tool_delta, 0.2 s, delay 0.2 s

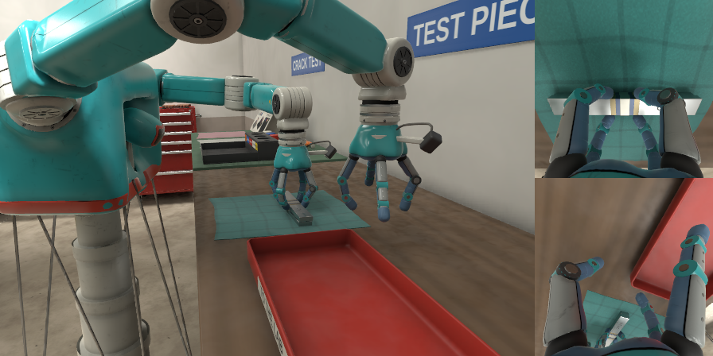R 167 181 570, -1 100 -1, -99 -1 15, 64, tips 0 -44 123, 94 0 111, 0 34 123, -96 0 109. L 51 244 796, 0 100 0, 83 0 -55, 42, tips 0 28 123, 28 0 123, 0 -28 123, -28 0 123. Base. Camera 267, -1 23 97, 100 3 0

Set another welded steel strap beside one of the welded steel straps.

R491498502500500481475t500517500i502500498m500491500r500500500 L504499477500500500521t500511500i511500500m500490500r489500500 B500500500
